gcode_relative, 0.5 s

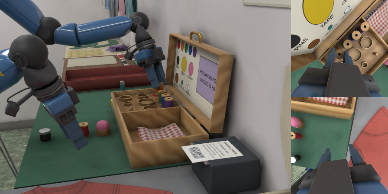R 413 -333 853, 32 12 -94, 34 -94 0, 60. L 698 16 866, 23 -33 -91, -82 -57 0, 28. Base. Camera 453 -1056 1177, 17 94 -31, 98 -19 -3

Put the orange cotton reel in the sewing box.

T2 G91 G1 X-0.2 Y-0.6 Z-15.4 A0.0 B0.0 C0.0 S0.2
